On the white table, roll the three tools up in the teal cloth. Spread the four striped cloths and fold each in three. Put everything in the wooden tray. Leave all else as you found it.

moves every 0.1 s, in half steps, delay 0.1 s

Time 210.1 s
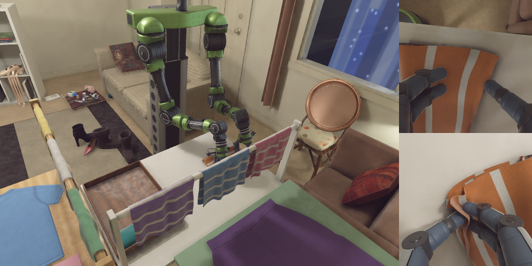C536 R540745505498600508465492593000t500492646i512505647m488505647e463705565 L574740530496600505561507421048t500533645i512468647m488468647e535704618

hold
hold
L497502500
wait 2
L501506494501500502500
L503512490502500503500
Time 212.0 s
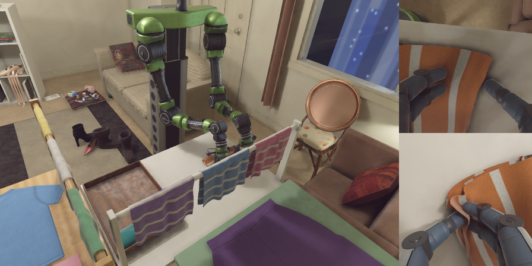C536 R540745505498600508465492593000t500492646i512505647m488505647e463705564 L576746528494600507561509421048t500533645i512468647m488468647e536703615

L494508505505500503500t500489498i500509498m500509498
L492508506505500503500t500488498i500509499m500509499
L492508506505500503500t500487497i500510498m500510498
L494506505505500503500t500491499i500508499m500508499
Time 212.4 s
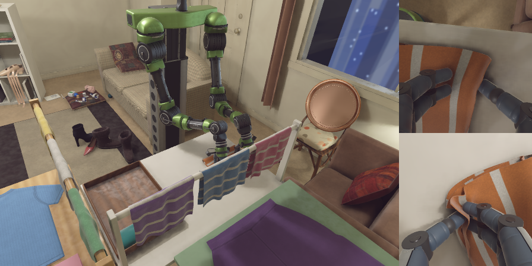C536 R540745505498600508465492593000t500492646i512505647m488505647e463705565 L575746528493599509561512422026t500521642i512478645m488478645e536703615

L494504505505500503500t500491498i500509498m500509498
L495502504505500503500t500492498i500508498m500508498
L494500502505500503500t500492499i500508499m500508499
L496500501505500503500t500494499i500506499m500506499
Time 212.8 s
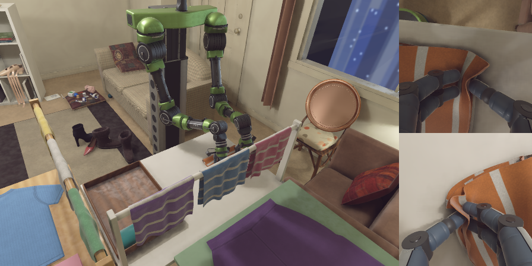C536 R540745505498600508465492593000t500492646i512505647m488505647e463705565 L574747529491599512561515422006t500511641i512487643m488488643e537702614

L494500502505500503500t500495499i500505500m500505500
L495502504507500505500t500494498i500505499m500506499
L495502504508500507500i500505499
L495502504508500507500t500495499m500505499
